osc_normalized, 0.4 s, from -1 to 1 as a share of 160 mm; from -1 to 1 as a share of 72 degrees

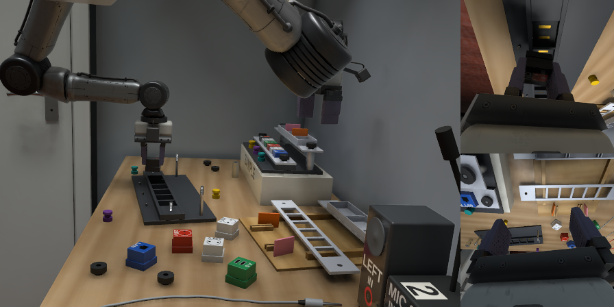R 517 0 247, 0 0 -100, 0 -100 0, 94. L 205 292 84, -1 -1 -100, 97 -25 0, 34. Camera -14 -864 362, 35 91 -21, 94 -34 6

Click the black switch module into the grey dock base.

[0.000, 0.000, 0.000, 0.000, 0.000, 0.000, -1.00, 0.067, 0.154, -0.130, 0.006, 0.000, 0.114, 0.97]
